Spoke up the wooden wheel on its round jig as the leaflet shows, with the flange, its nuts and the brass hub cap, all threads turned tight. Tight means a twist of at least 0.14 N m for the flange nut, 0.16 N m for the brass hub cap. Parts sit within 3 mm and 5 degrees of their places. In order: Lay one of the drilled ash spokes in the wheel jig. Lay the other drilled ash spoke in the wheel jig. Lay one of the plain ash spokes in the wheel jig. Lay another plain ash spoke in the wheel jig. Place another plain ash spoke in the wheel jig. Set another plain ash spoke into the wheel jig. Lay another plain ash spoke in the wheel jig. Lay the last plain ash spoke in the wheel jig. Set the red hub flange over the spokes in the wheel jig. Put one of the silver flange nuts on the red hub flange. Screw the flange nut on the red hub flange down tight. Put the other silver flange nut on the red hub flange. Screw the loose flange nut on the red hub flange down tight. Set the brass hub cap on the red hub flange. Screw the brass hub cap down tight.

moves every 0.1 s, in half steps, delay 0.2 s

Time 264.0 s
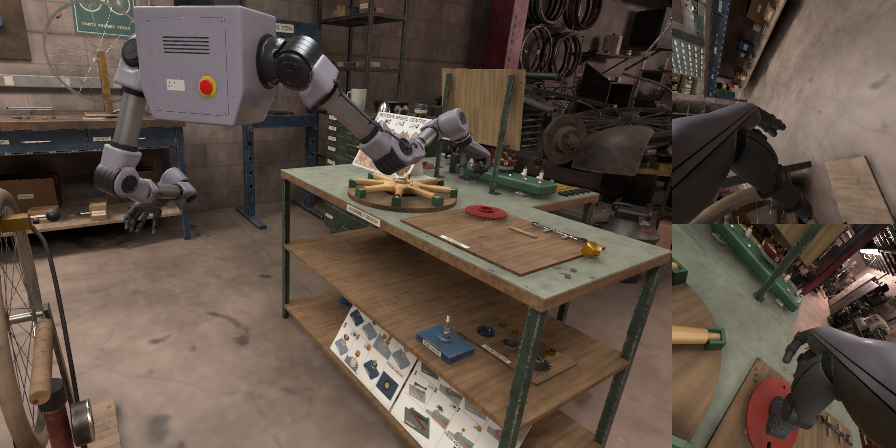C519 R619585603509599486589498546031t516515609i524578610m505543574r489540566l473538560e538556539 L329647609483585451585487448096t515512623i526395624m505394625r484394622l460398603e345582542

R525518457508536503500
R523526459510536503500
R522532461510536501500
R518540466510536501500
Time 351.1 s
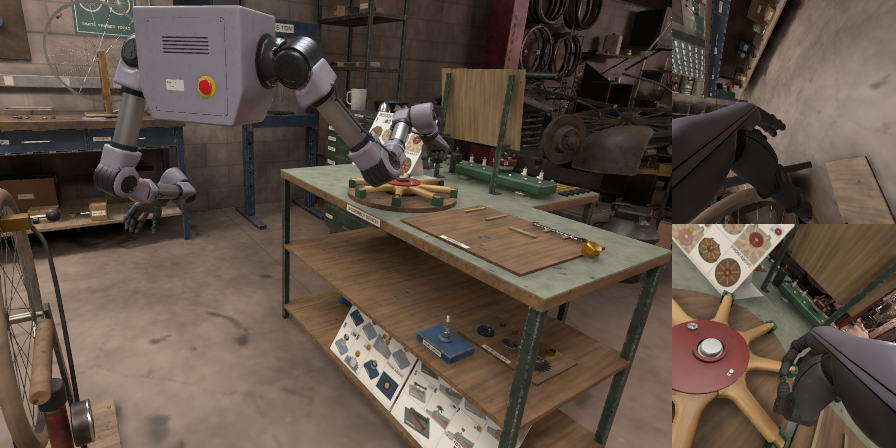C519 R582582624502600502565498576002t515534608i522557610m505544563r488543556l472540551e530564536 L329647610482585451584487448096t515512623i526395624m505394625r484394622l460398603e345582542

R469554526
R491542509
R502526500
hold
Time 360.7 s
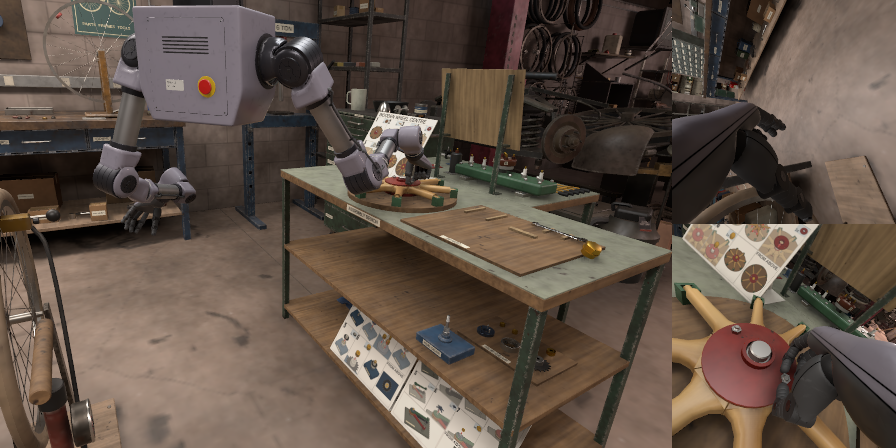C519 R572599633493599512554494584006t516531608i522561609m505543574r489540566l473538559e521570539 L328647609483585451584487448096t515512623i526395624m505394625r484394622l460398603e345582542

R502498502508464497500t499500501m500500501
Rt500504501i500496501
R498500498500500502500t500505500
Ri500495500
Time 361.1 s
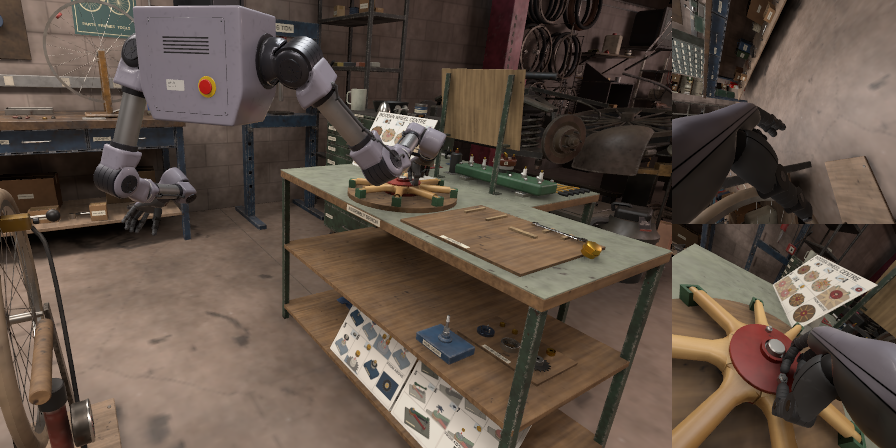C519 R572598633493599514500486599006t516531608i522561609m505543574r489540566l473538559e531563537 L329647610482585451584487448096t515512623i526395624m505394625r484394622l460398603e345582542

Rt500501499i500498498m500500499
Rt501505497i500495496m500500497r500500498l500500498
R500502500500504500500t502509495i500492494r500500497
R500502498496536504500m500500497l500500497
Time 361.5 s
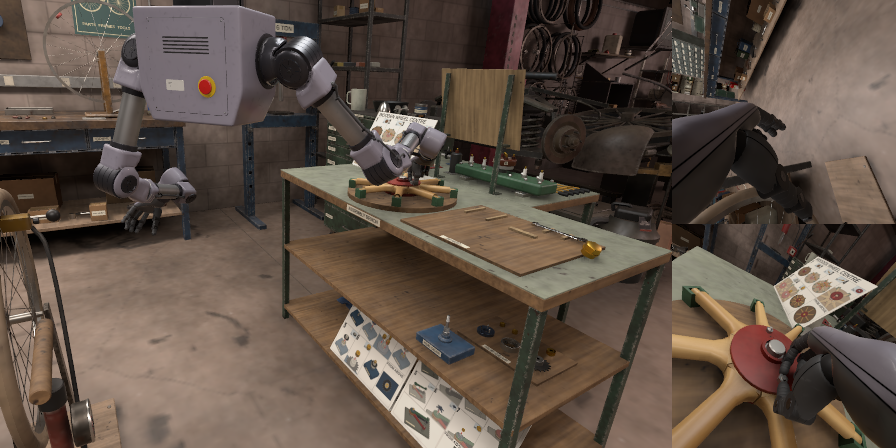C519 R572598633492599514500486599002t515534609i522558610m505543574r489540566l473538559e532563537 L328647610482585451584487448096t515512623i526395624m505394625r484394622l460398603e345582542

R500502498493580511500t501509496i499491496m500500497r500500497
R498502496491610513500m500500497r500500497l500500498
R498502496489620513500m500500497l500500498
R498502496489622513500t502508497i499491495m500500497r500500497l500500498
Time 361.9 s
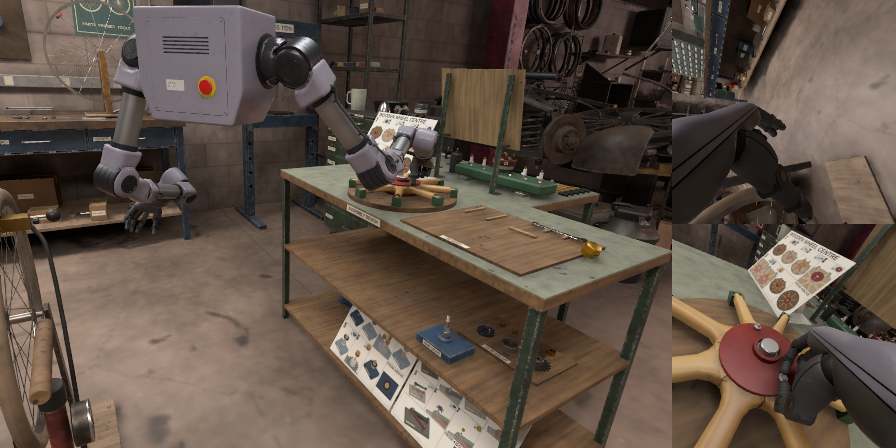C519 R572598633492599514536490593000t515535607i522558609m505544570r489540562l473538556e528566535 L329647609482585451584487448096t515512623i526395624m505394625r484394622l460398603e345582542

R498500498489622513500
R498500498489622513500t503508497m500500497r500501497l500501498
R498500498489624513500
R496498500487622514500m500500497r500501498l500501498
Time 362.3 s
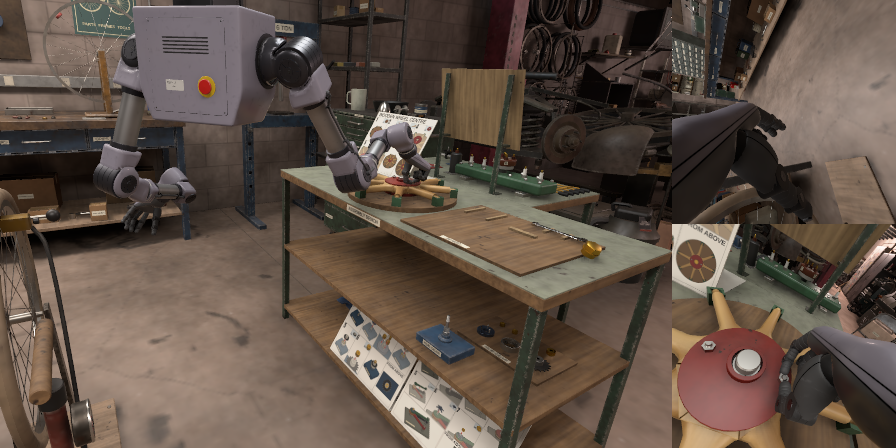C519 R572599632493599513594502534000t514536608i522557609m505544567r489540559l473538554e512573547 L328647610482585451584487448096t515512623i526395624m505394625r484394622l460398603e345582542

R496498500487620514500t503508496i499493496m500501498r500501499
R498498500491586509500t502504499i500497499m500501500
R500498500494540505500t500500499i500500501m500500502r500499501l500500501
R500498500t500499500i500501500r500499501
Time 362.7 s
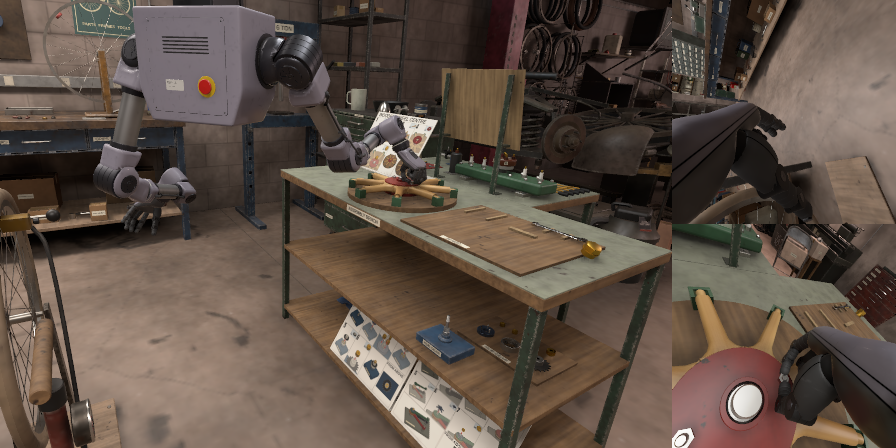C519 R571599632494599512587511452000t514535608i522557609m505544564r488542557l473539552e506564569 L328647610482585451584488448096t515512623i526395624m505394625r484394622l460398603e345582542

R500500500498502500500
Rt501500500i500501500
Rt500499500i500502500
hold
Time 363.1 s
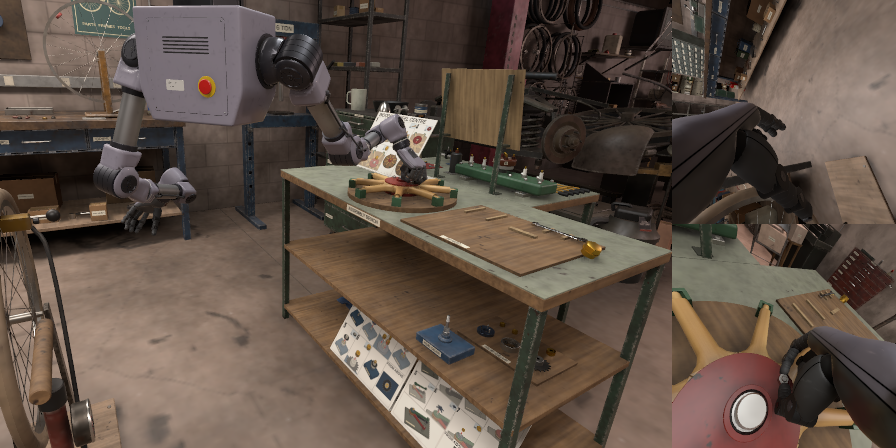C519 R571598632494599511582511444003t514533608i522558609m505544566r488541557l473539553e507560574 L329647609482585451584487448096t515512623i526395624m505394625r484394622l460398603e345582542

Rt500499499i500502499
Ri500501500
hold
Rt501500501m500499503r500499504l500499503
Rm500500506r500499506l500499504
Rt501500501i500501501m500500506l500499505
Rt501500500m500500505r500500504
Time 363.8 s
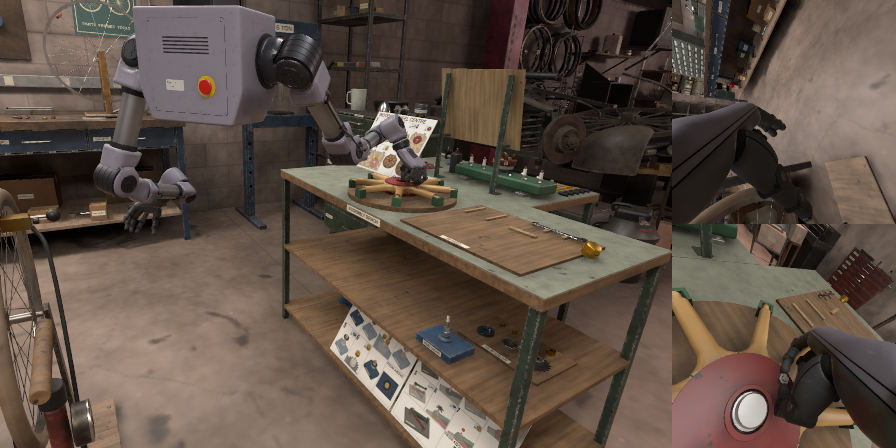C519 R571598632494599511582511444005t514532608i522560609m505543567r489540559l473538554e507560574 L328647610482585451584487448096t515512623i526395624m505394625r484394622l460398603e345582542

R500500500500498500500
R500500500504466498500r500500502
R502500500507420491500
R502502498509388487500l500500501
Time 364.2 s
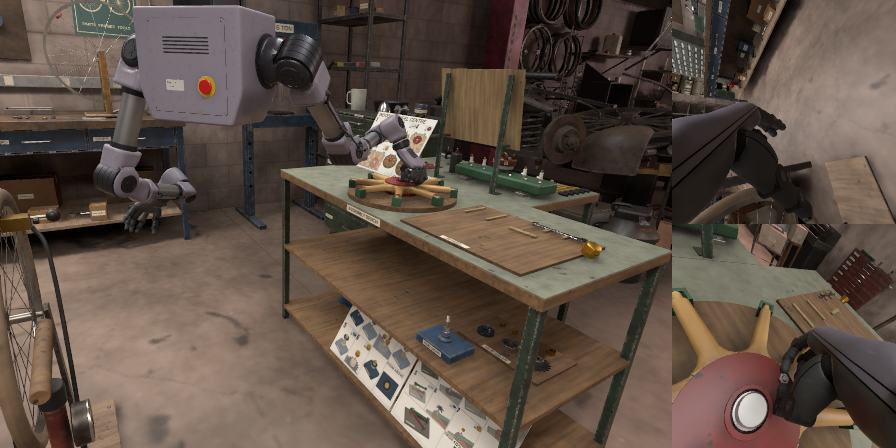C519 R571598632494599511583511446005t515532608i522561610m505543573r489540564l473538558e507560574 L328647610482585451584487448096t515512623i526395624m505394625r484394622l460398603e345582542

R502502498508378485500
R504500502511376487500m500500501r500500501
R504498504511378487500
R504498502513380486500
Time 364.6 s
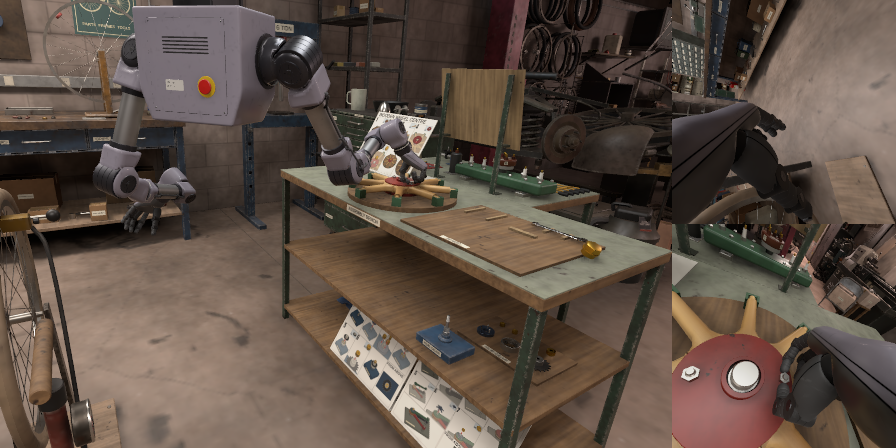C519 R571599632493599511598504520005t515532608i522561610m505543573r489540565l473538559e507571558 L328647609482585451584487448096t515512623i526395624m505394625r484394622l460398603e345582542

R502498502513378486500
R502498500513380486500
R504498502513382486500
R504498502511414491500
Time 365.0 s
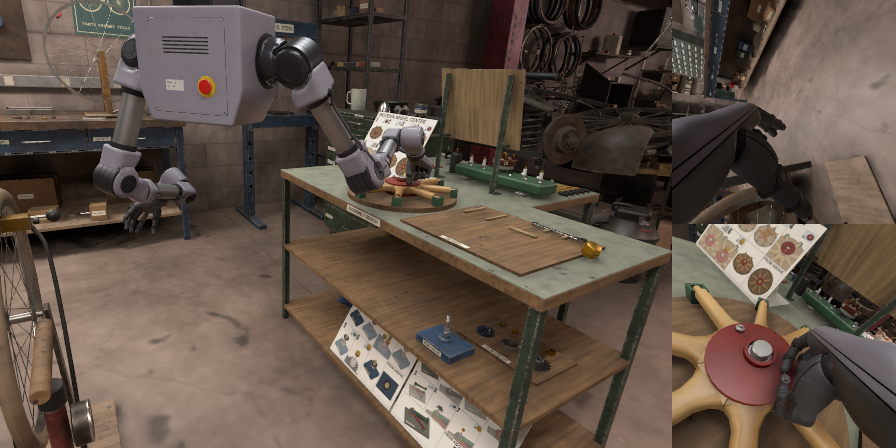C519 R572599633493599512548493588005t516532608i522561610m505543574r489540566l473538559e520571539 L328647609483585451584487448096t515512623i526395624m505394625r484394622l460398603e345582542

R502498502508458497500t500499501i500499500
R500500500i500496500
Ri500495500
Ri500497500
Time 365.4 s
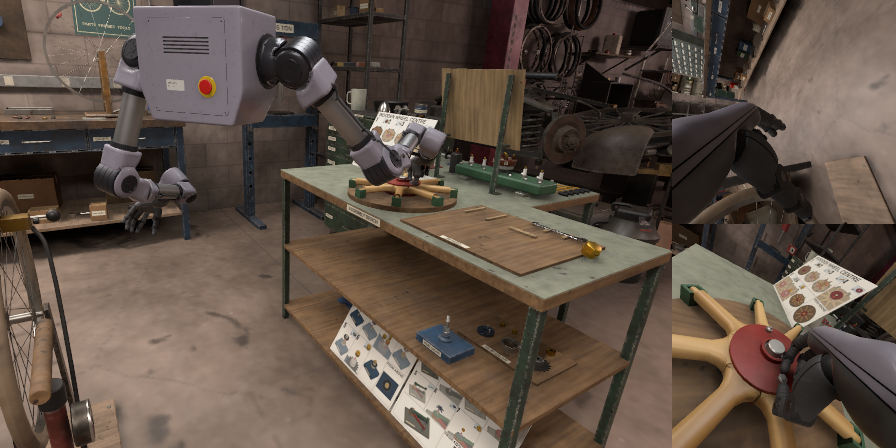C519 R572598633493599514500486599005t516532608i522561610m505543574r489540566l473538559e531563537 L329647610482585451584487448096t515512623i526395624m505394625r484394622l460398603e345582542

Rt500504499i500498498m500501499r500500499
Rt501507497i500495496m500500497r500500497l500500498
Rt501508497
R500500498496528504500t501503499i500497499m500500497r500500497l500500497
R500502496493572509500m500500497r500500497
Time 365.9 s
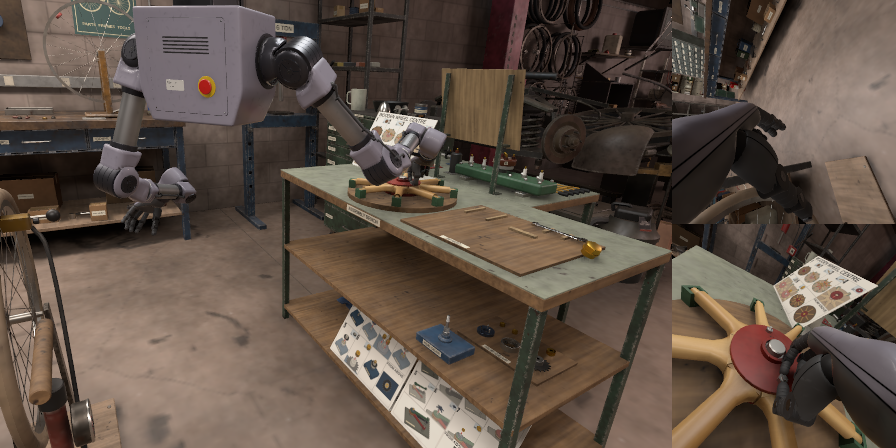C519 R572598633493599514500486599002t516534608i522558609m505544573r489540565l473538559e531563537 L328647610482585451584487448096t515512623i526395624m505394625r484394622l460398603e345582542

R498502496491604511500t500503499i499496498m500500497l500500498
R498502496491616513500t500505498i499495497m500500497r500500497l500500498
R498500498491620513500t500506498i499493497m500500497r500500497l500500498
R498500496489624513500t501507497i499493496m500500497l500500498
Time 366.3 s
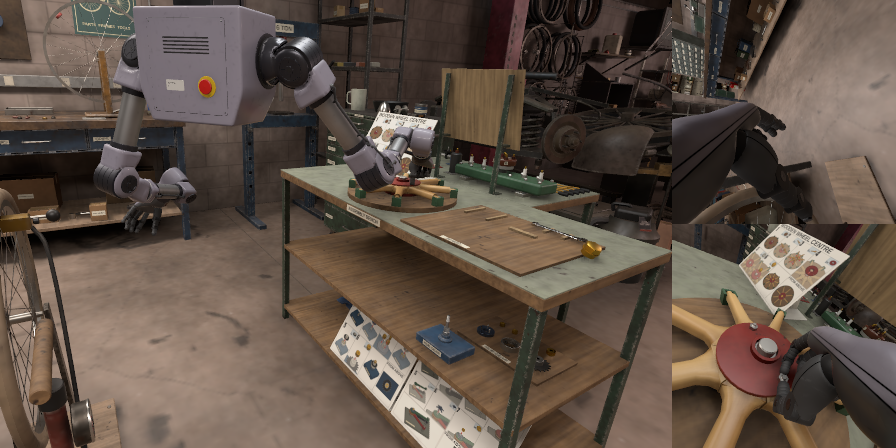C519 R572598633493599513542491590002t516534608i522558609m505543569r489540561l473538556e524569536 L329647609482585451584487448096t515512623i526395624m505394625r484394622l460398603e345582542

R498500498489622513500i500492496m500500497r500501497l500501498
R498500498489620513500t502508496i499491495m500500497l500501498
R496498500487622514500m500501498l500501498
R496498500487622514500t503509496m500501498r500501499
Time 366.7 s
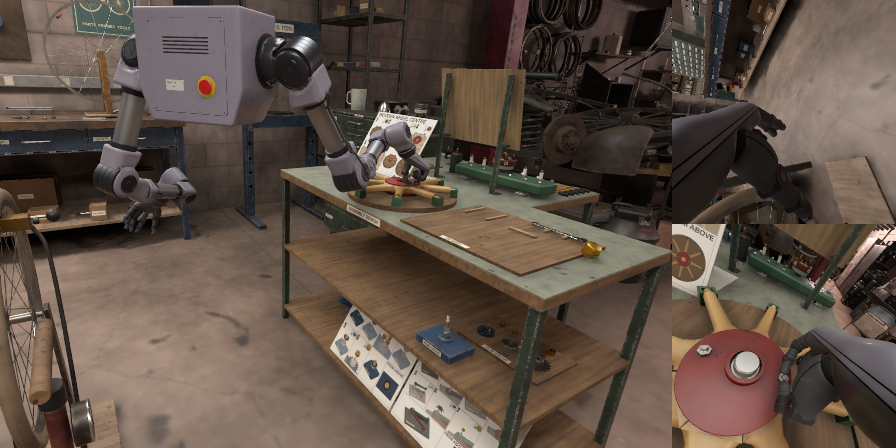C519 R572599632493599513596503527000t515535608i522557609m505543566r489540558l473538554e510573551 L328647610482585451584488448096t515512623i526395624m505394625r484394622l460398603e345582542

R496498500489598511500t502505498i500496498m500501500
R498496500493552505500t501500500i500501500m500499501r500500501l500500501
Rt500499500r500499501
R500500498i500501500
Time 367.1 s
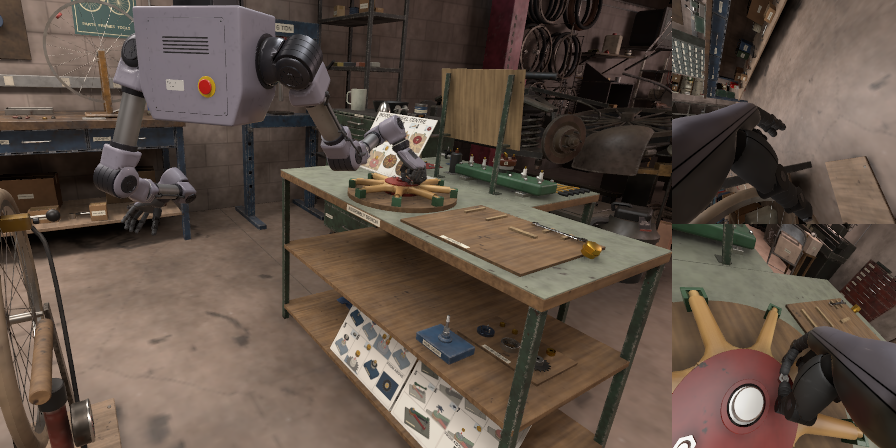C519 R571599632494599512585511449001t514535608i522556609m505544563r488542556l473539552e507562572 L328647610482585451584488448096t515512623i526395624m505394625r484394622l460398603e345582542

Rt500499500i500501500
Rt500499500
Ri500501500
Rt500499499
hold
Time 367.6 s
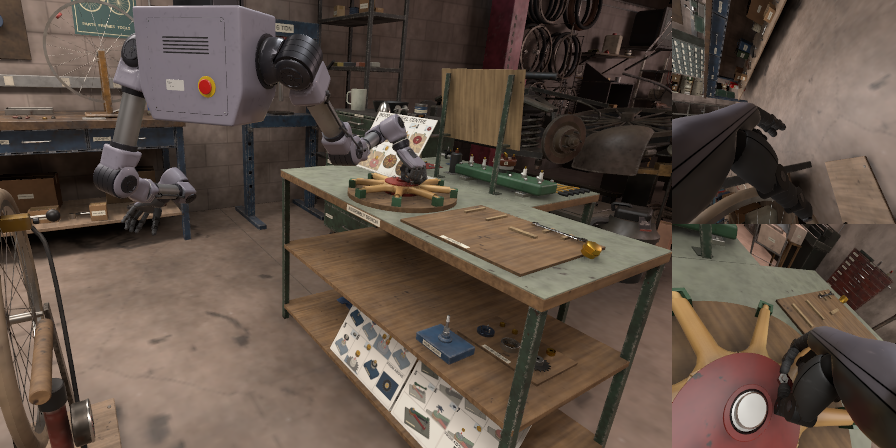C519 R571598632494599511582511444004t514533608i522559609m505543564r488541557l473539553e507560574 L328647610482585451584487448096t515512623i526395624m505394625r484394622l460398603e345582542

hold
Rt501500501i500501500m500500504r500499503l500499503
Rt501500501m500500506r500499506l500499504
Ri500501500m500500506l500499505
R500500502504474498500i500501500m500500506r500500505l500500504
R502500502507428493500r500500503
R502502498509394489500
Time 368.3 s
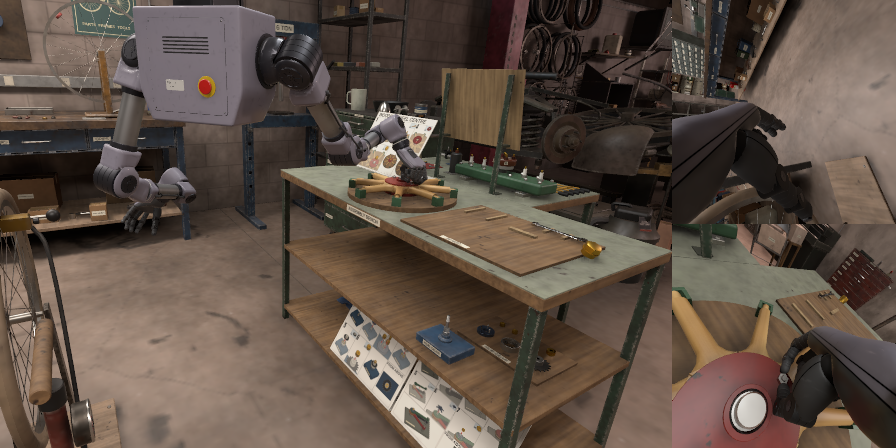C519 R571598632494599511582511444005t515532608i522560609m505543570r489540562l473538557e507560574 L328647610482585451584487448096t515512623i526395624m505394625r484394622l460398603e345582542

R502502498509380487500r500500501
R504500502510378485500m500501501
R504498504510380485500r500500501
R502498502513378486500
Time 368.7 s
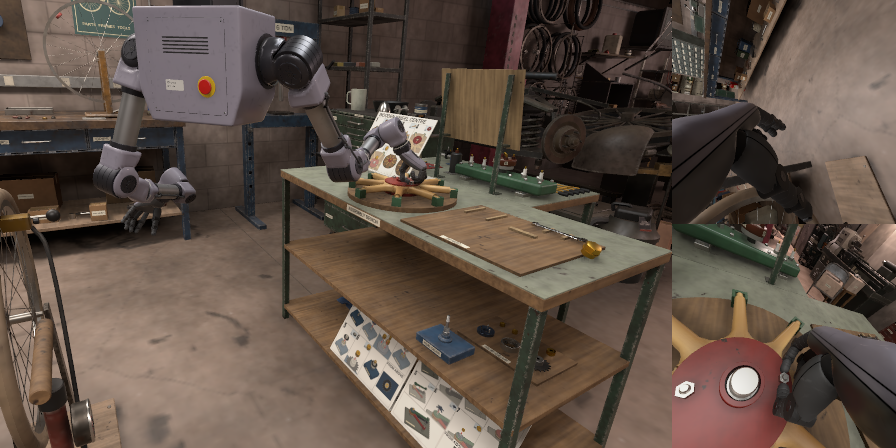C519 R571599632493599511600506505005t515532608i522561609m505543573r489540565l473538559e507570558 L328647609482585451584487448096t515512623i526395624m505394625r484394622l460398603e345582542

R502498502513378486500
R504498502513380486500
R504500502513380486500
R504498502511404491500
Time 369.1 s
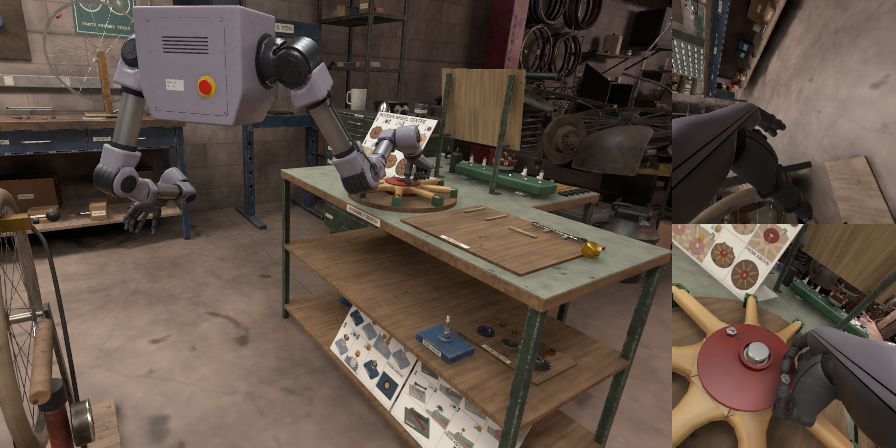C519 R572599633493599512561495579006t515532608i522561609m505544574r489540566l473538559e519571540 L328647609483585451584487448096t515512623i526395624m505394625r484394622l460398603e345582542

R504498500507446495500
Rt500499501i500497501
Ri500496500
Rt500499500i499495500
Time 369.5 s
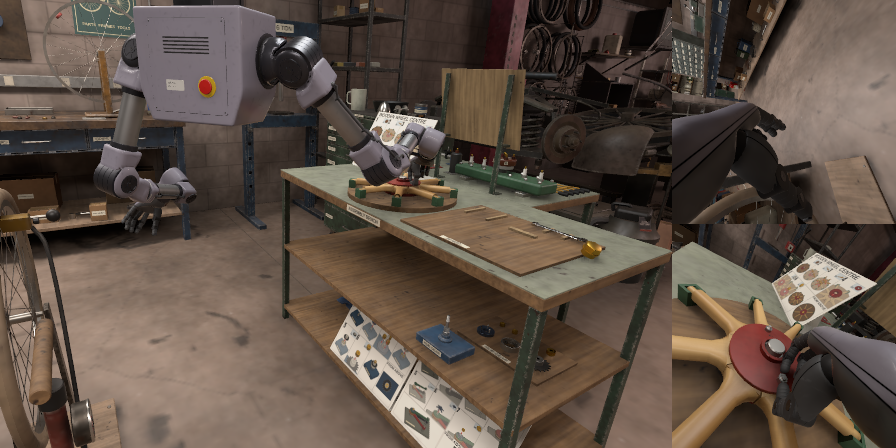C519 R572598633493599514500486599006t515532608i522561609m505544574r489540566l473538559e531563537 L329647610483585451584487448096t515512623i526395624m505394625r484394622l460398603e345582542

Rt500502500i500499499
Rt501505498i500497497m500500498r500501498l500500499
Rt501509497i500494496m500500497r500500497l500500497
R500500500t501507497m500500497
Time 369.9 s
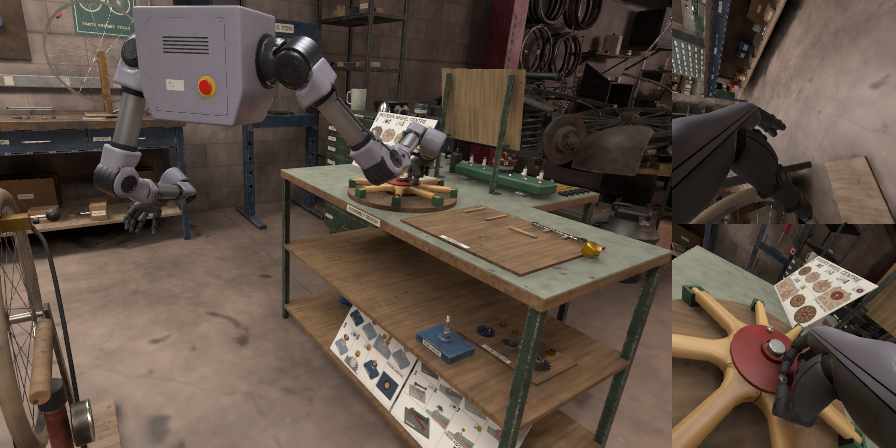C519 R572598633493599514500486599005t515532608i522558610m505544574r489540566l473538559e531563537 L328647610482585451584487448096t515512623i526395624m505394625r484394622l460398603e345582542

Rt500504498i499495498m500500497r500500497
R500500500498520502500t501503499i500497499m500500497r500500497l500500498
R500502498495564509500m500500497l500500498
R500502496491600513500t501503499m500500497r500500497l500500498
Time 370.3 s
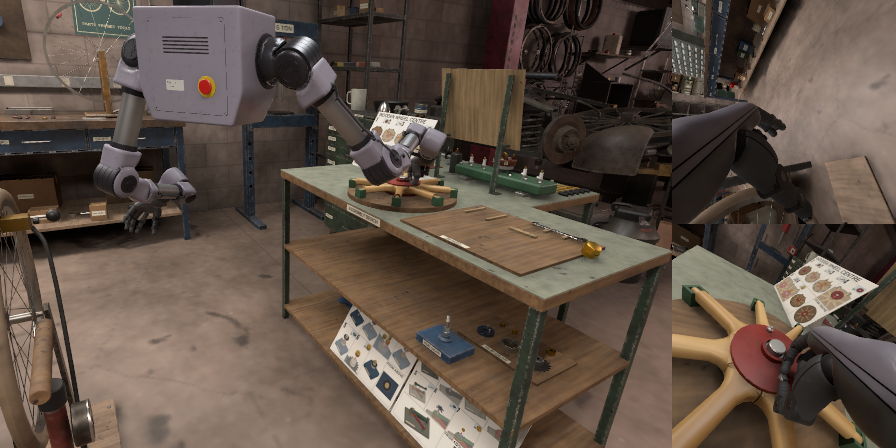C519 R572598633493599514501486599002t515534608i522558609m505544571r489540562l473538556e531563537 L328647610482585451584487448096t515512623i526395624m505394625r484394622l460398603e345582542

R498502496491614513500t501504498i500496498m500500497l500501498
R498500496491620513500t501505498i500494497m500500497r500501497l500501498
R498500496489622513500t501506498m500500497l500501498
R498500498489624513500t501507497i499493496m500500497r500501498l500501498
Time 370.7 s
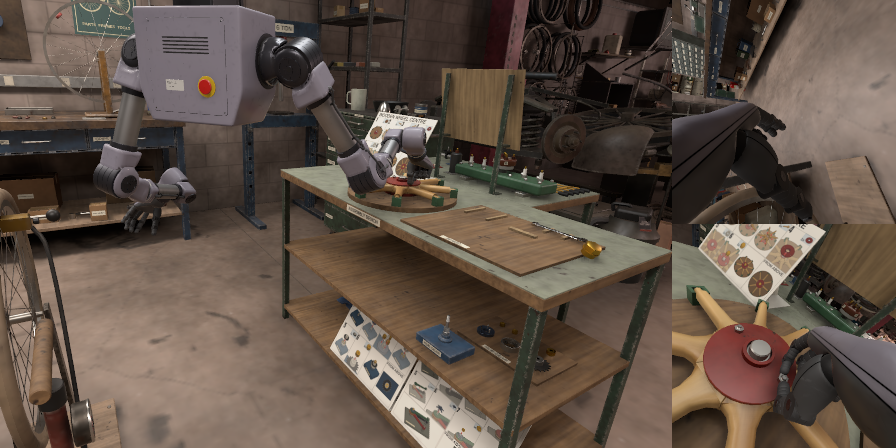C519 R572598633493599514564494576002t515534608i522558609m505544567r489540559l473539554e521570538 L328647610482585451584487448096t515512623i526395624m505394625r484394622l460398603e345582542

R496500498487624514500t501508496i499492496r500501498
R496500500487622514500t501509496m500501498l500501499
R496500500487620514500t502509496r500501499
R496498500489604511500t502505498i500495498
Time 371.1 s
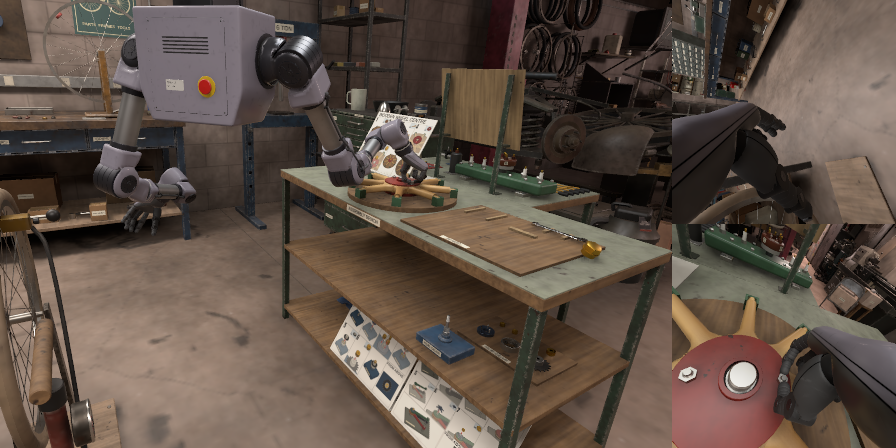C519 R572599632494599513600507499002t515534608i522558609m505544564r488541556l472540551e508571556 L328647610482585451584488448096t515512623i526395624m505394625r484394622l460398603e345582542

R498496500493560507500t501501500i500500499m500499501r500500501
Rt501499500i500501500
Rt501499500i500502499
Rt501498500i500501500
